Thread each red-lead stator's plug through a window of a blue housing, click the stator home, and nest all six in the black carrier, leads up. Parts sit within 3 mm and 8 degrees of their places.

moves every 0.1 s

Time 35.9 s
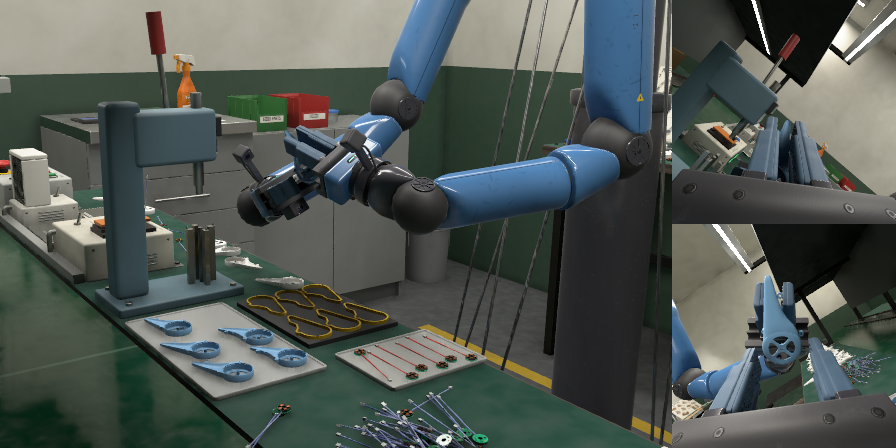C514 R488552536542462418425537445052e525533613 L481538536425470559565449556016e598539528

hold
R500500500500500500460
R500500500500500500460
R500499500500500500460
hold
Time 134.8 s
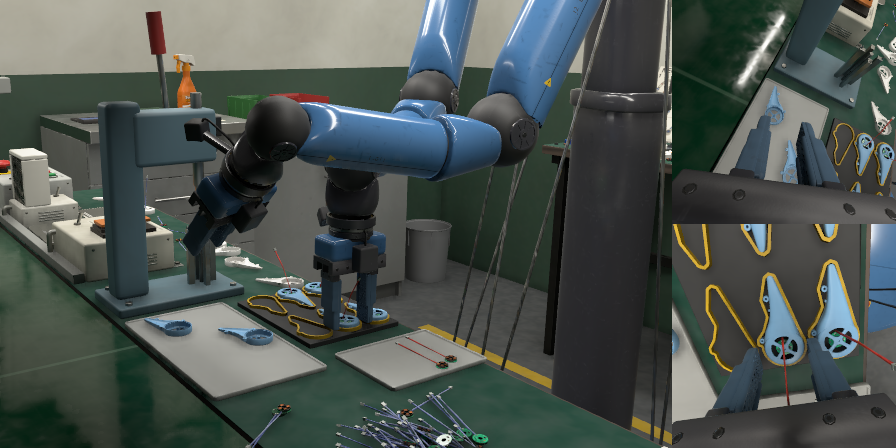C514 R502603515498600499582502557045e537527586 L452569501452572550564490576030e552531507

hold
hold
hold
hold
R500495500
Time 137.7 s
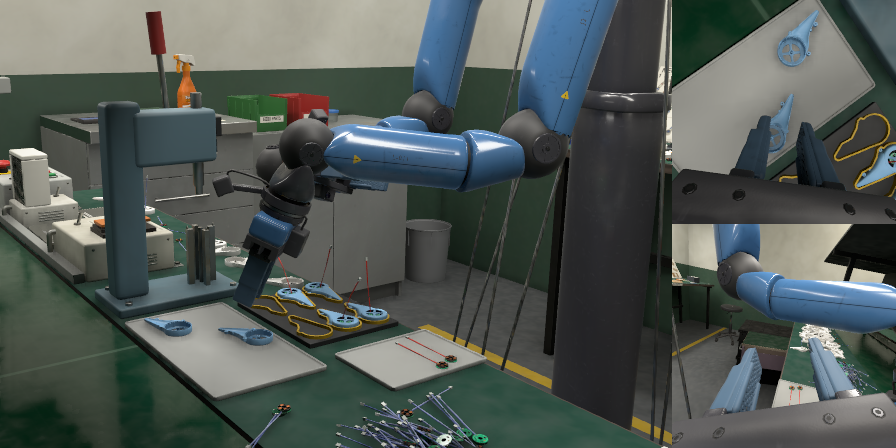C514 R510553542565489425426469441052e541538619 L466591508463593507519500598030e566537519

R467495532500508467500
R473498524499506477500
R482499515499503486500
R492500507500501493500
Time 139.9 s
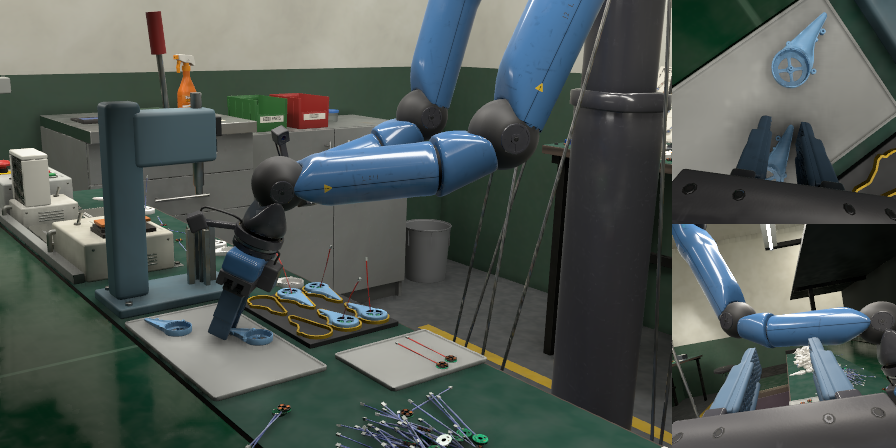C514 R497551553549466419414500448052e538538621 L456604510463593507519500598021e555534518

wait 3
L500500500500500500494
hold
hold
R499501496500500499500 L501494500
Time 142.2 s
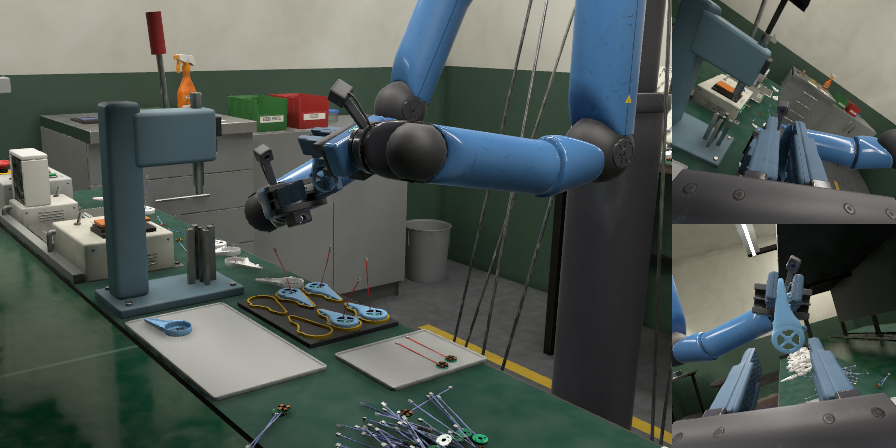C514 R491556538543464417414511451052e527534614 L487538535441503581575463556016e592540526

hold
L500500500
hold
hold
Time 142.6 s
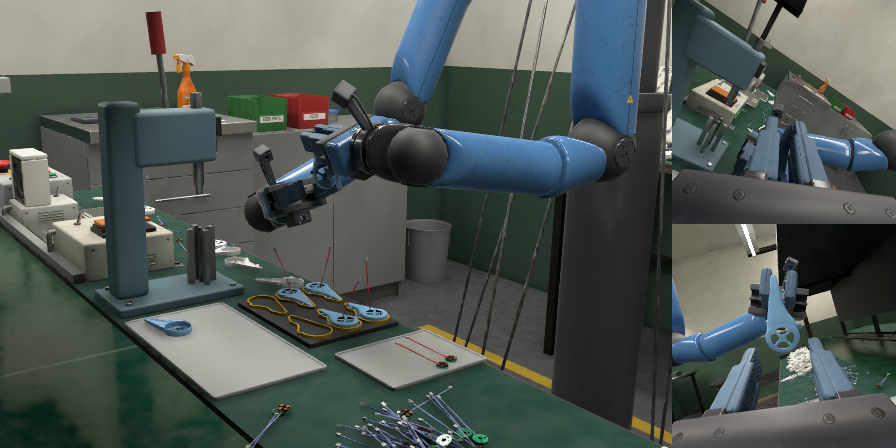C514 R491556537543464417414511451052e527534614 L488538535442501581575463554016e592540526

R502498497501500499500
R503497494
R505496491501499498500
R506495489
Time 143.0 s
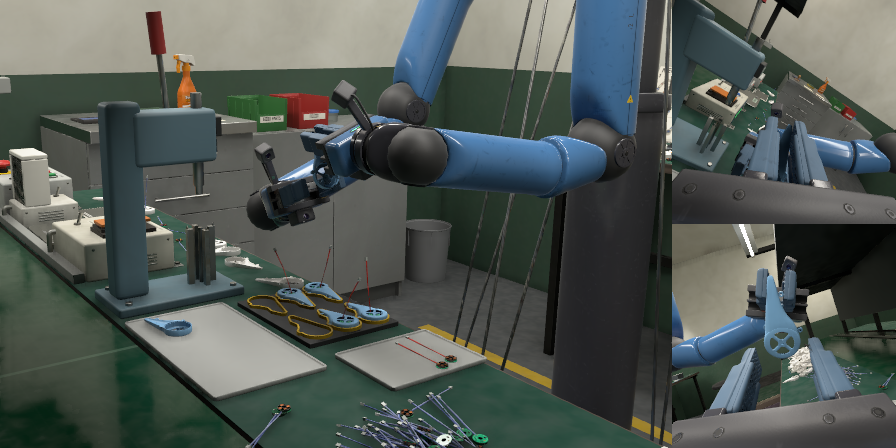C514 R493555534543464417415514450052e529534613 L488538536442501581575463554016e592540526

R505496491501499499500
R503498495
R502499498
hold
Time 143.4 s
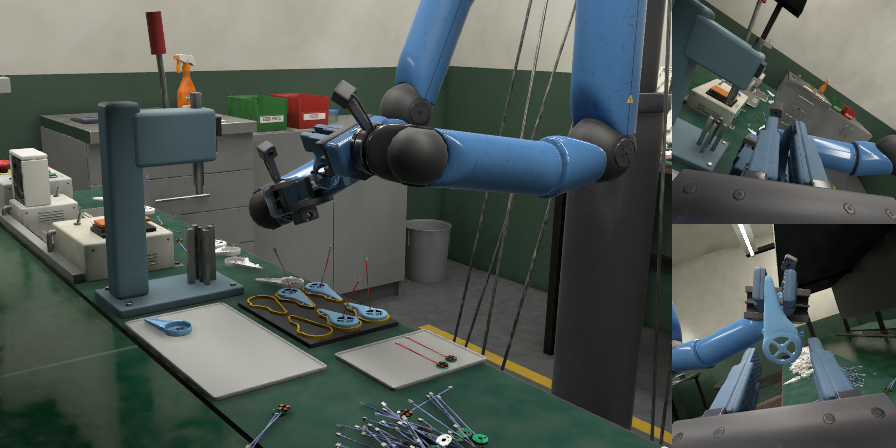C514 R494554532543464417415515450052e530535613 L488538536442501581575463554016e592540526

hold
R500499500500500500460
R500499500500500500460
R500500500500500500460
R500500500500500500460
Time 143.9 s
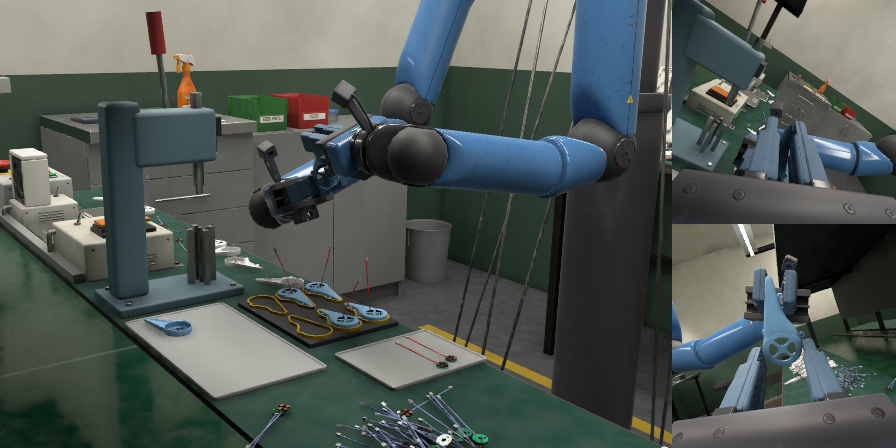C514 R494554532543464417415515450039e530535613 L488538536442501581575463554016e592540526

R500500501500500500490
R500500500500500500490
R500500500500500500490
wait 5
L501500500500500500514
hold
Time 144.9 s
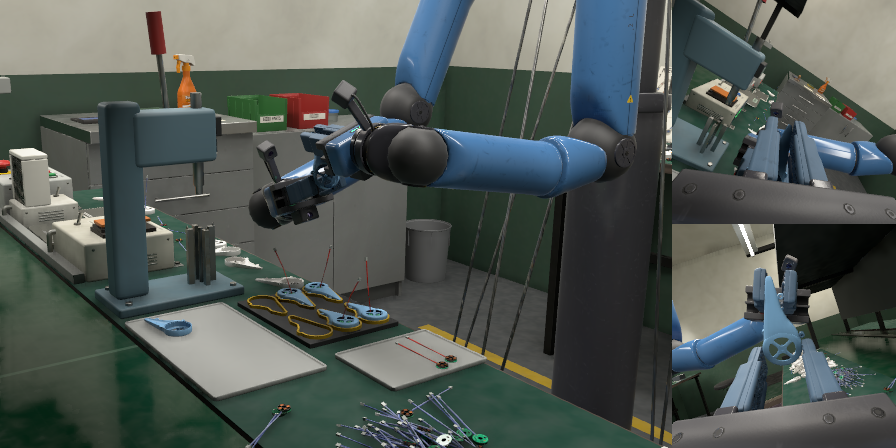C514 R494554532543464417415514449039e530535613 L488538536442501581575463555018e592540526

hold
L500499500
L501499498
L502498496
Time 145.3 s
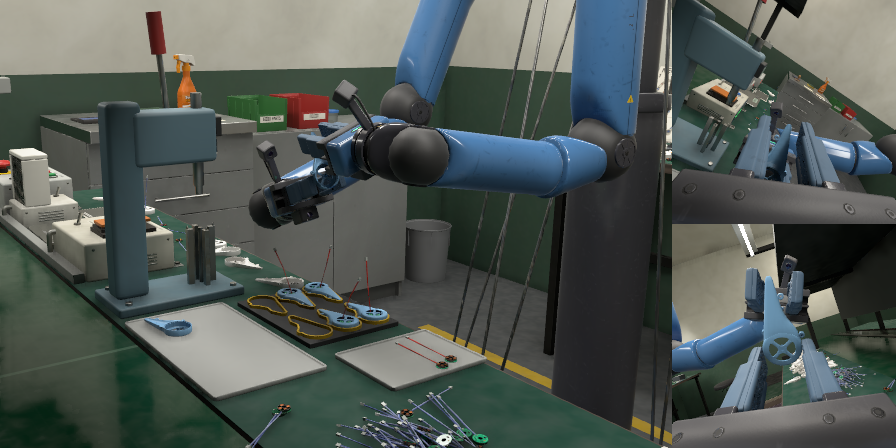C514 R494554532543464417415515450039e530535613 L488538535442501581575463555030e592540526

L505499491498500501490
L509503484495499501500
L512513478491498500500
L515525474486497500500
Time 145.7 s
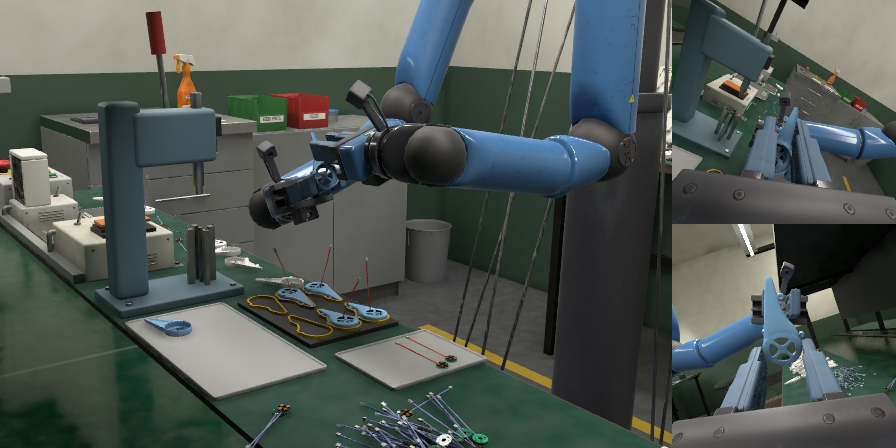C514 R494554532543464417415515450039e530535613 L493541527440509579574470560020e592540527

R498501502499502502500 L517533472483497500500
R494503504499505507500 L519538472481498499500
R488507508498509514500 L521540472481499498500
R481511512496514521500 L523539472481500498500
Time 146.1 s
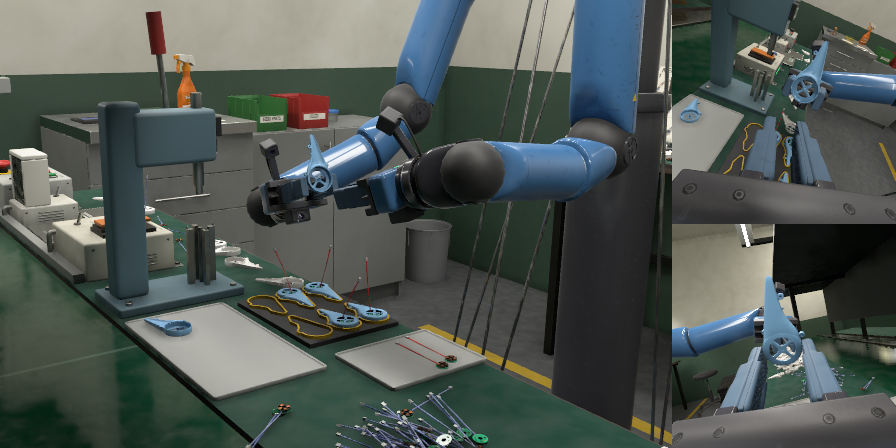C514 R490556535539468414409499459039e530535614 L502558514438531572572487568020e593540529

R475514515496517526500 L525539473482502497500
R474514516496518527500 L527538474483503495500
R478511514496516523500 L529537474485503495500
R485508510497511517500 L531537474486504495500
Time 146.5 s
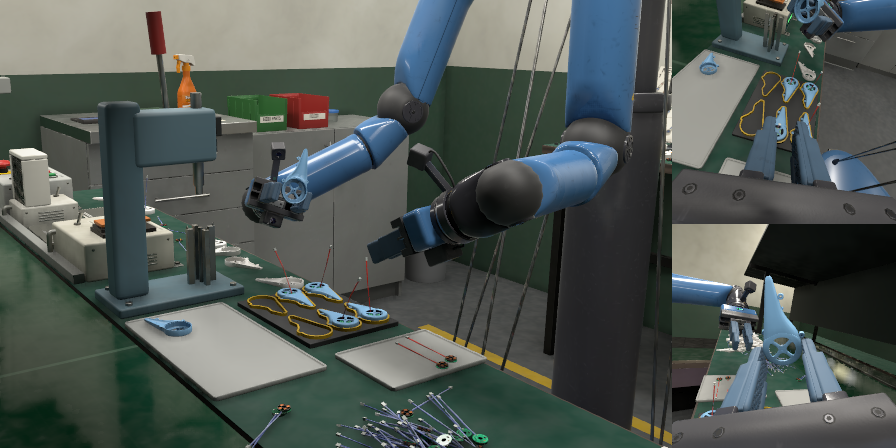C514 R479562542527475407409463483039e529535617 L514575502443551565574499567020e592539531

R492504505499506510500 L532535475487505494500
R496501501 L533534477489506493500
L534533479490506493500
L533530480492506493500
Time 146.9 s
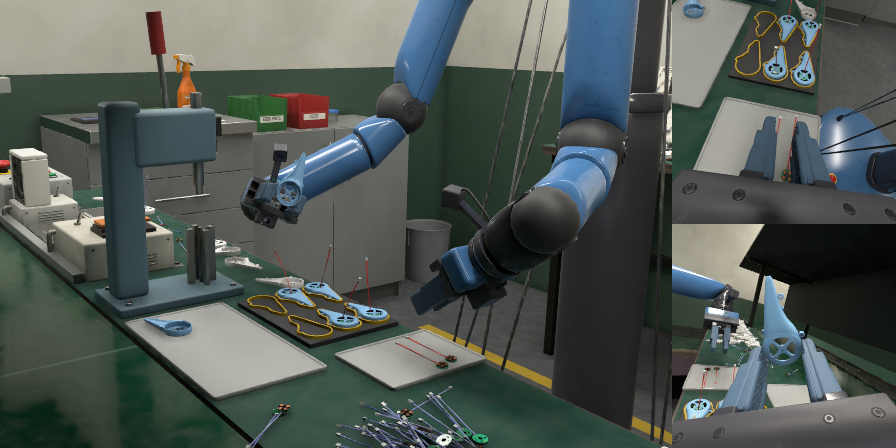C514 R478562542525477406410458486039e528535618 L529589492453565560580502560020e590540529

L528524484494506493500
L520517490496505495500
L511509495497503497500
L504503498
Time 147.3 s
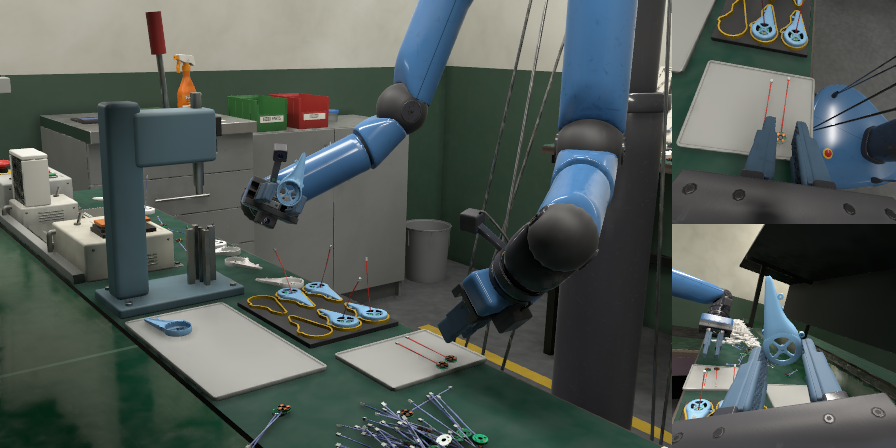C514 R478562542525477406410458486039e528535618 L536595488461571559583500556020e589540527

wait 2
L500500500
hold
L500502501
L499504502
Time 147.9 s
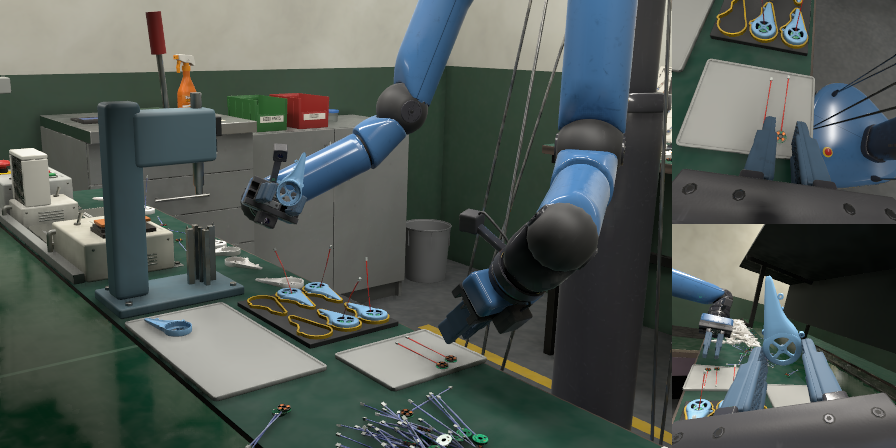C514 R478562542525477406410458486039e528535618 L536596488461571559583500556020e589540527

L498507503
L497510505
L497512505
L498511504
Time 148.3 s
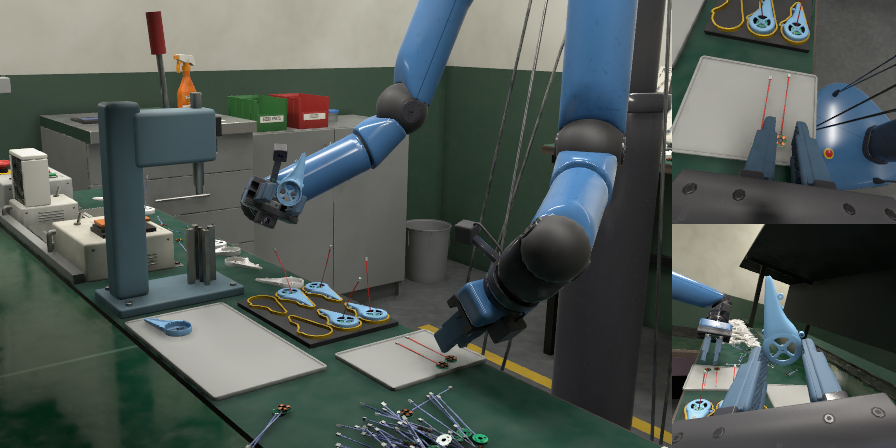C514 R478562542525477406410458486039e528535618 L535600490461571559583500555020e589540527

L499507502
L499504500
hold
hold
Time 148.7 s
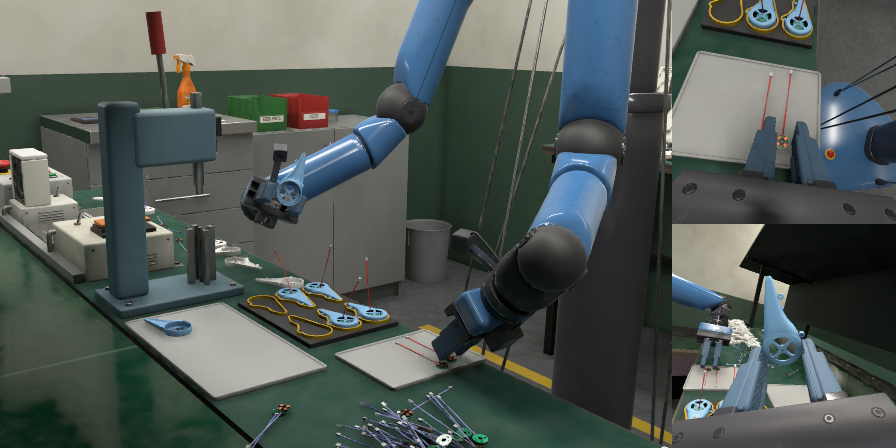C514 R478562542525477406410458486039e528535618 L534603491461571559583500556020e589540527

L500500500500500500497
hold
hold
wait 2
L501500500500500500497
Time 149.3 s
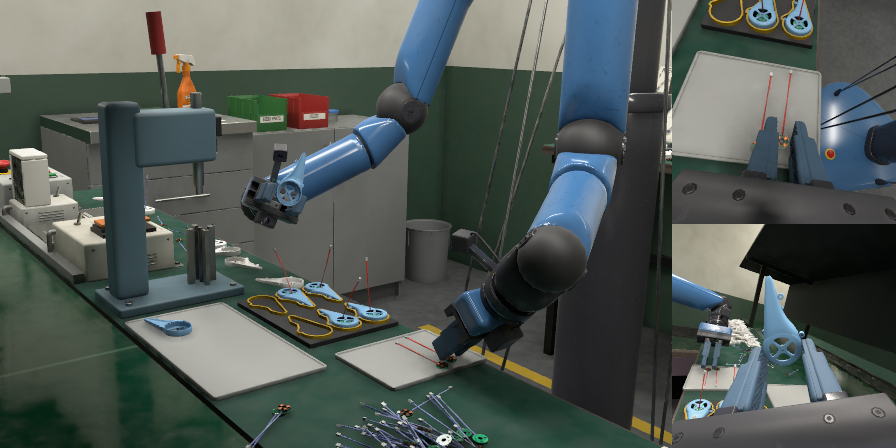C514 R478562542525477406410458486039e528535618 L534603491461571559583500555016e589540527

hold
hold
L500499501500500500496
L500499501500500500509
L500500500
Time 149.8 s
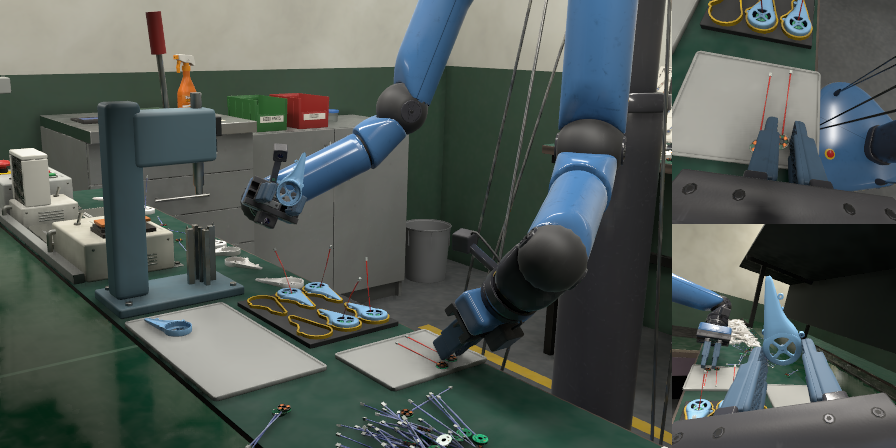C514 R478562542525477406410458486039e528535618 L534603491461571559583500555015e589540527

hold
hold
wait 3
L500497500500500500490
L498492501
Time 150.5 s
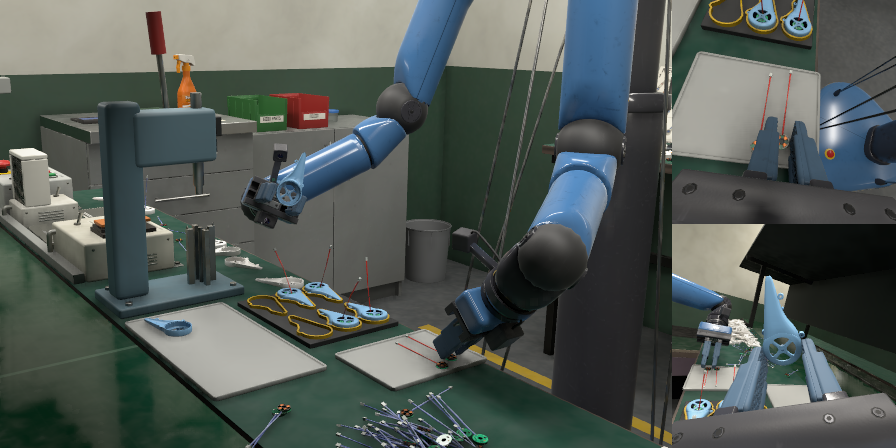C514 R478562542525477406410458486039e528535618 L534602491461571559583500556016e589540527

L493485504500500501500
L487479508499501501500
L479473512498502501500
L472469515498502502500
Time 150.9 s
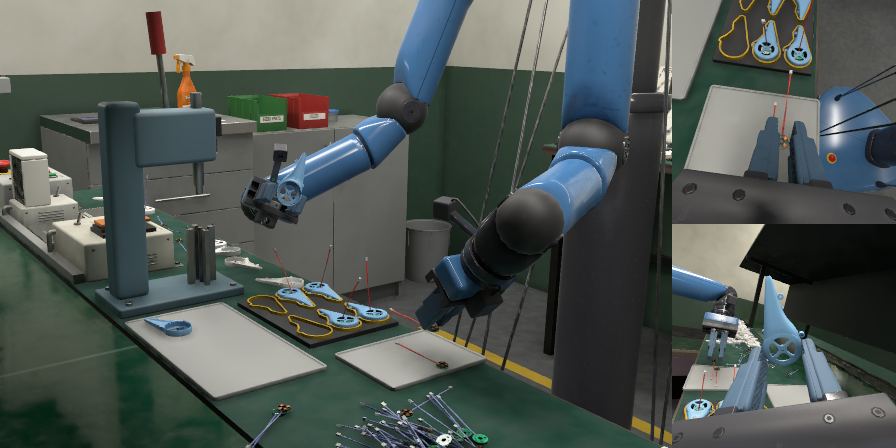C514 R478562542525477406410458486039e528535618 L527591495461572557584502554015e590540529

L469467517498503503500
L468466518497503503500
L468466517496504504500
L468465517495505505500
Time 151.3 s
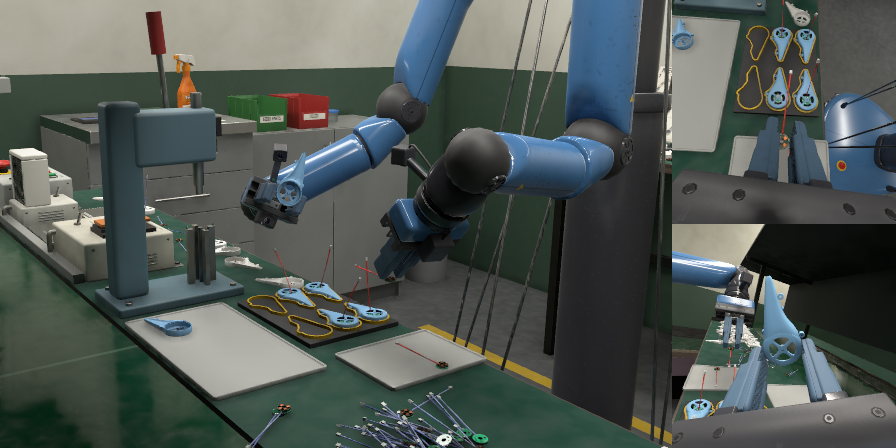C514 R478562542525477406410458486039e528535618 L513577503461574555587509548015e591540528

L468465517494506506500
L468465517493507506500
L469464516491508507500
L470464516489510508500
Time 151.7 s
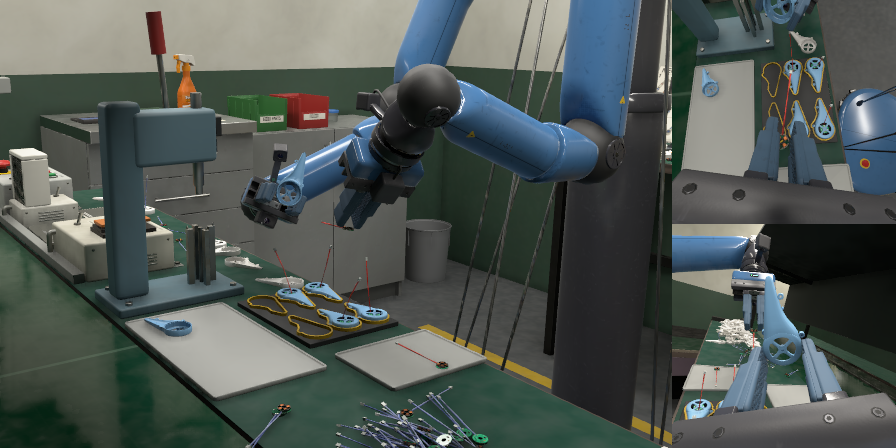C514 R478562542525477406410458486039e528535618 L499561510460577550590524536015e587540523

L471466516488511510500
L474470516488512510500
L480479517490510508500
L486488517493507506500
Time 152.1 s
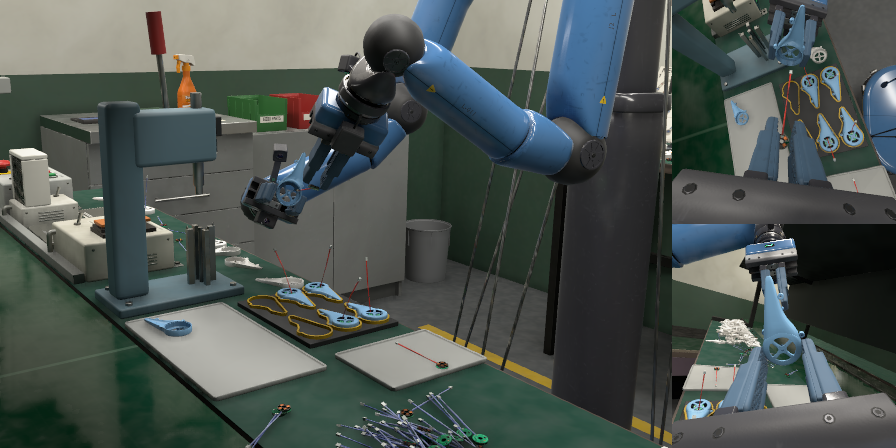C514 R478562542525477406410458486039e528535618 L489550518458580543590540516015e579540520

L492496514
L497500509499501501500
L499501504
hold
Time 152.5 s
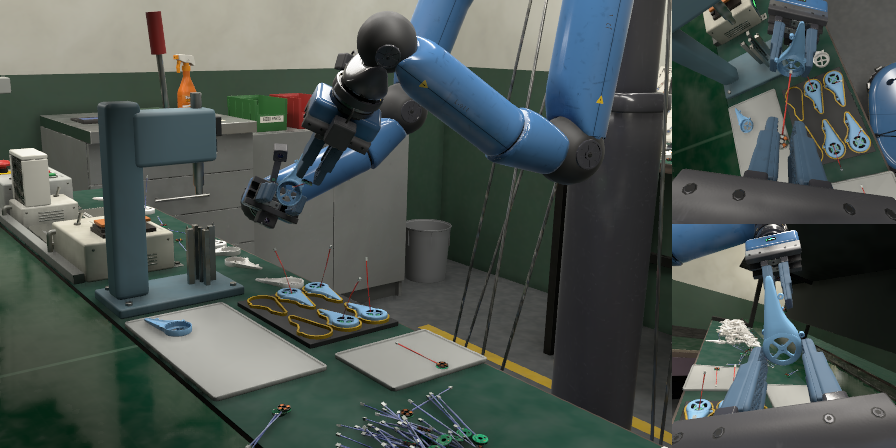C514 R478562542525477406410458486039e528535618 L487550521457580542590542513015e579539520

hold
hold
L500500503
L499501505
L498502508
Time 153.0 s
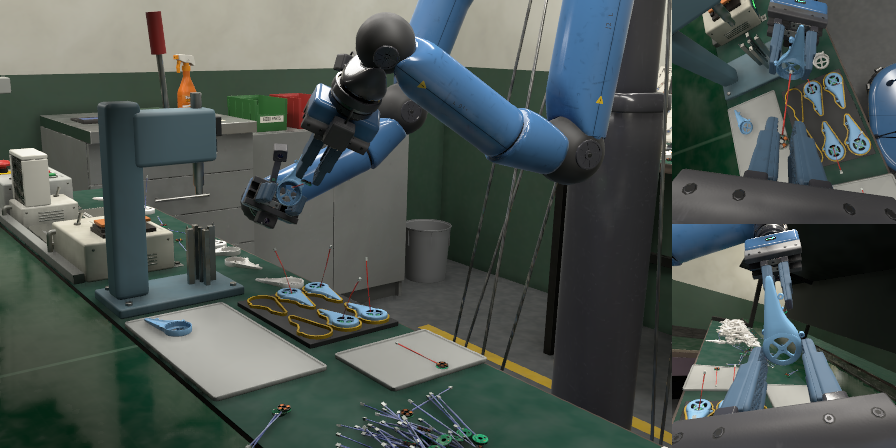C514 R478562542525477406410458486039e528535618 L487550523457580542590541513015e579539521

L497502512
L495504516
L495505520
R501499501499500500500 L494504524500501500500
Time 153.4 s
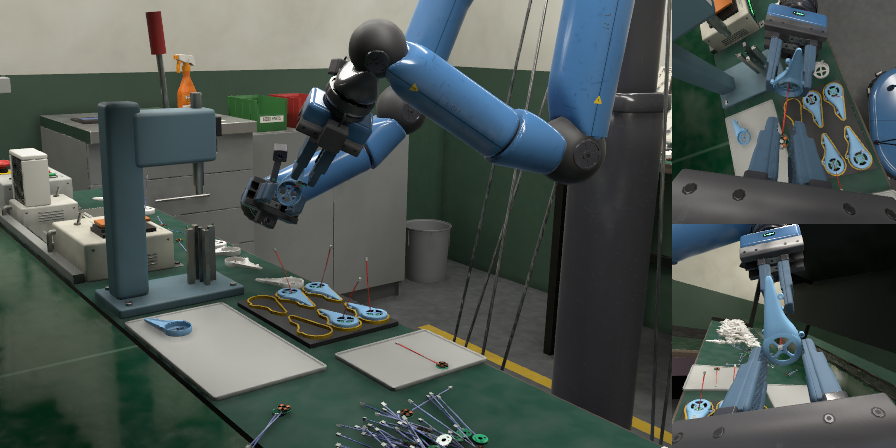C514 R478562542525476406410458486039e528535618 L485552530457580542590541513015e580540522

R501497501498500498500 L494502525501501499500
R503491503495498495500 L496494523506502496500
R505483505492496491500 L499485520511503494500
R506476506489494487500 L501477517515503492500
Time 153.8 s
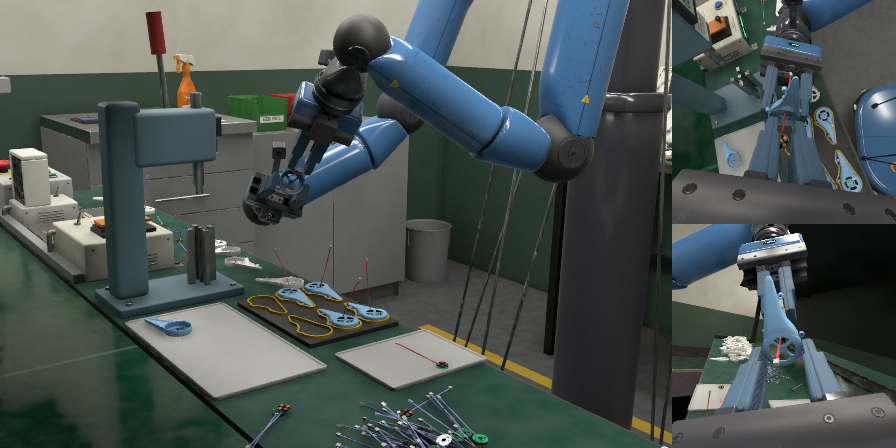C514 R479557544526465410407466486039e529535618 L483548540464577553593533514015e575539522

R508472507487492485500 L503472516518502491500
R508470508486491485500 L503470515520500490500
R509469509485490484500 L503470514521498491500
R509468509485489484500 L504470514521495493500
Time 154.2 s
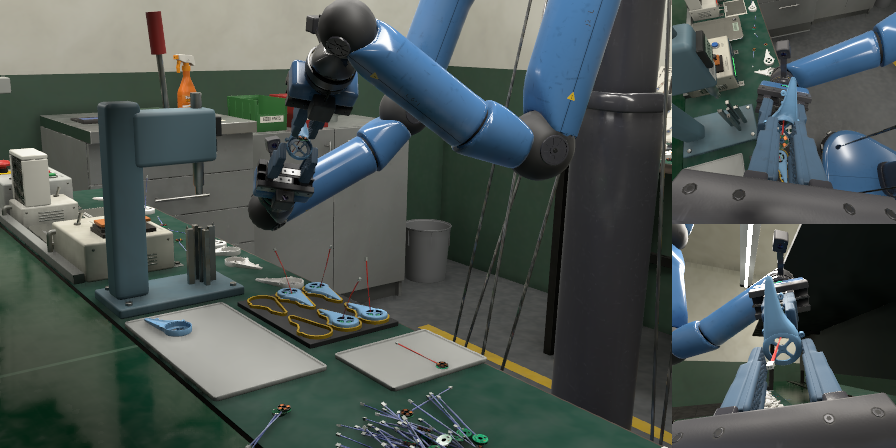C514 R483544547527441424404485478039e530535617 L484535547473562574596514523015e568538519

R509469509486489485500 L504472514520493494500
R508473508488490487500 L503477513518493495500
R506478507490492489500 L502483510514494497500
R503487504493495493500 L501491506508496499500
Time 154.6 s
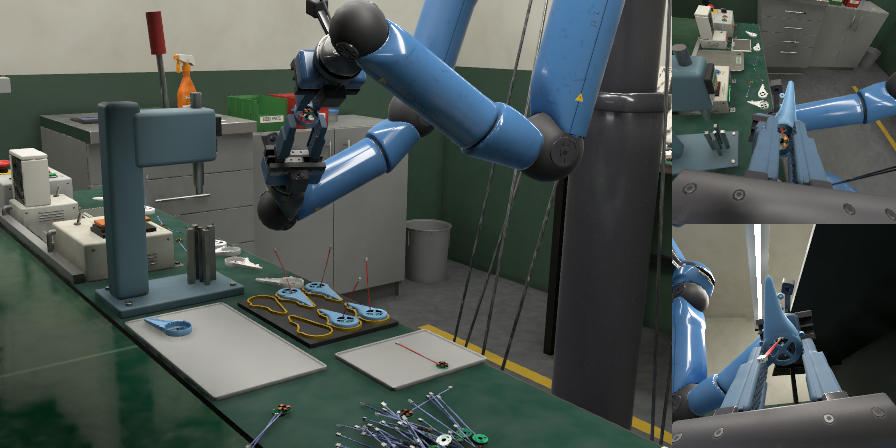C514 R486533551524425439406498466039e534536616 L486526552469545584594501534015e571538519

R502495501 L500497503504498500500
hold
hold
hold
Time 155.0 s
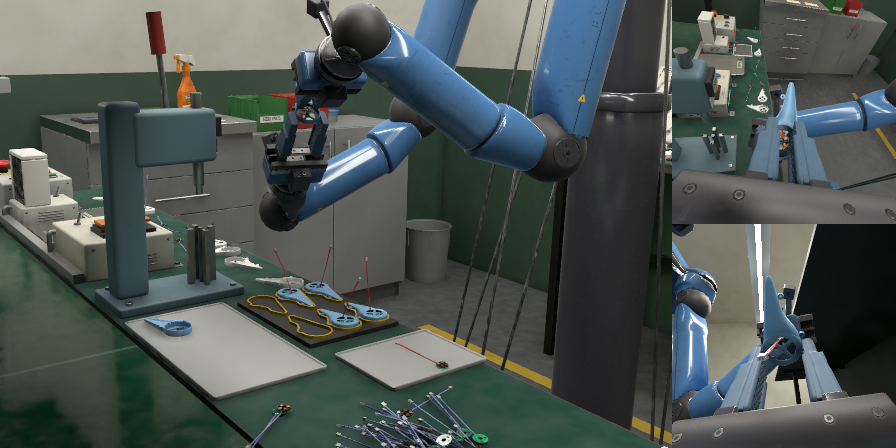C514 R486532551523423440406499465039e535536616 L486526552468543584594500535015e572539520

hold
L500501501
L500502502
L500502502
L499502501
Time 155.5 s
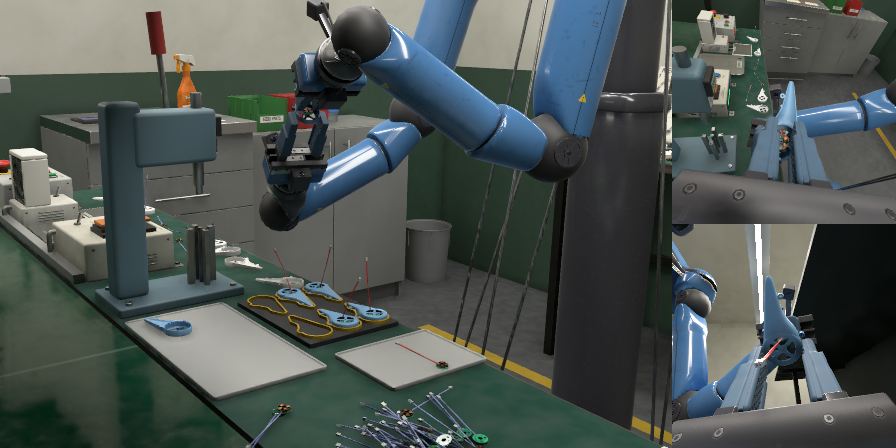C514 R486532551523424440406499465039e534536616 L485526553468543584594501535015e573539520

hold
R500499500 L500501499
L501501499
L501502499500499500500
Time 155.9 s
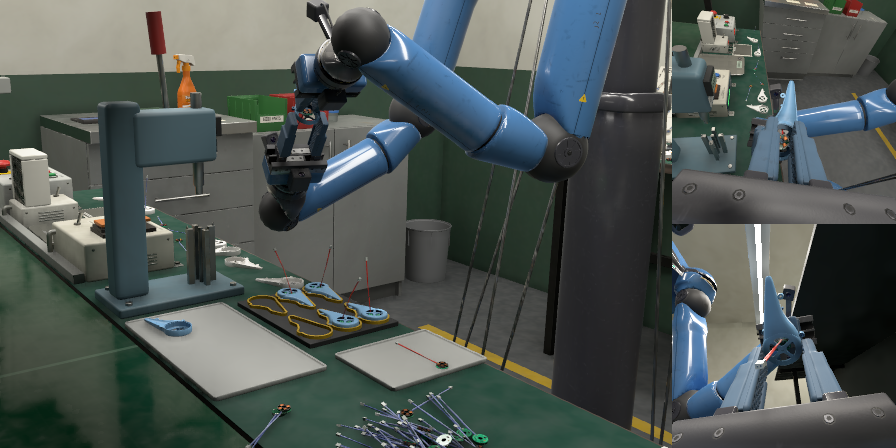C514 R486532551524424440406499465039e534536616 L485527553468543584594501535015e573539520

hold
L500501499500500500500
hold
hold
L501501500
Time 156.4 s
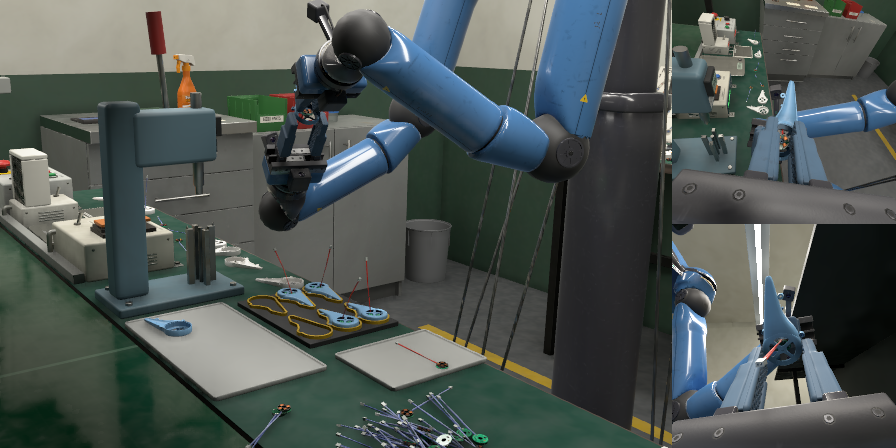C514 R486532551524424440406499465039e534536616 L485527553467542585593501536015e573539520

L501499500499500500510
L501499500499500500505
hold
hold
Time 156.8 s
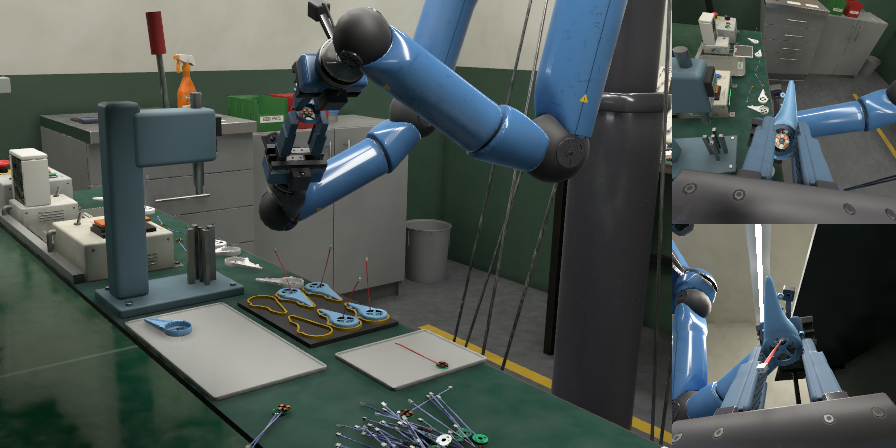C514 R486532551524424440406498465039e534536616 L486526553467543584593501536025e573539520

hold
L500499499
L500498498
hold
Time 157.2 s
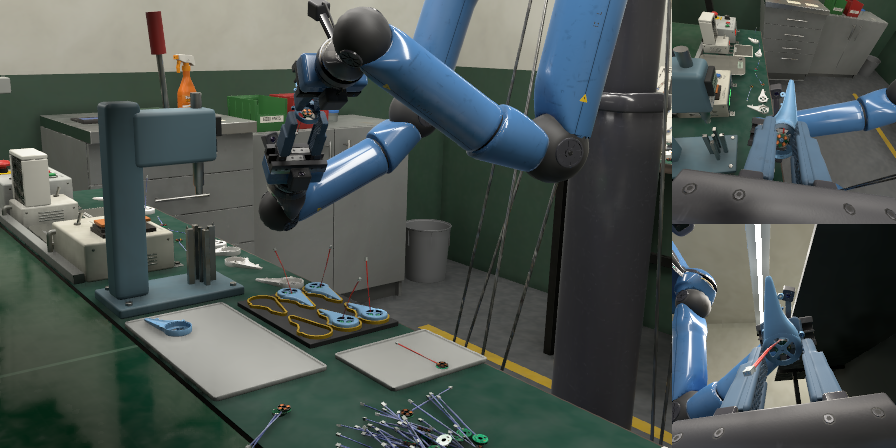C514 R486532551523424440406499465039e534536616 L486526552467543584593501536020e573539520

L501498499
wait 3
L500500500500500500488
hold
hold
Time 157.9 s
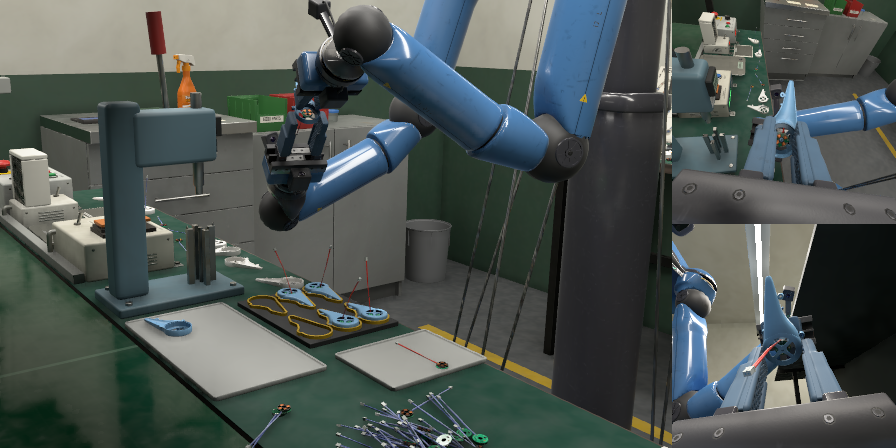C514 R486532551523424440406499465039e534536616 L486526552467543584593501536020e573539520

hold
hold
hold
L500501501
